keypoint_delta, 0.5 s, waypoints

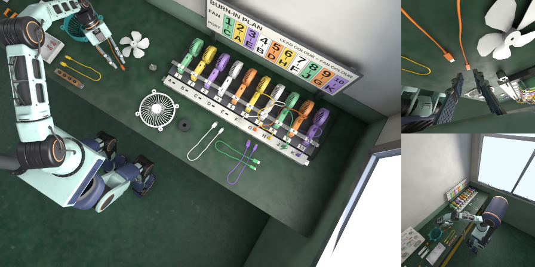R -406 1180 587, 34 81 -48, 82 -1 57, 30. Base. Camera 1232, -1 98 20, 100 1 0

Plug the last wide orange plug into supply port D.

R414491530542472484532473496 B500500500
